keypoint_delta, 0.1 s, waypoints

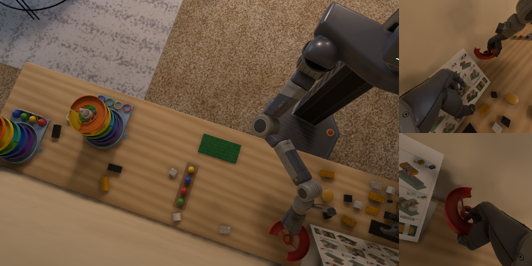R 387 1367 -90, 16 98 -13, -47 -4 -88, 20, tips 15 23 124, 16 70 125, 6 45 63, -10 41 56, -22 41 51. L 708 1251 -73, -25 96 12, 69 9 72, 31, tips 15 -15 125, 14 -79 125, 6 -44 74, -10 -40 66, -21 -39 60. Base. Camera 2250, 0 98 21, 100 0 0

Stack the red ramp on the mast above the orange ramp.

R492470510494500499519501522t502520495i502481495m500500500r500502499l500500500 L500500500504500503498500496t500500500m500501499r500500500l500501499 B500500500
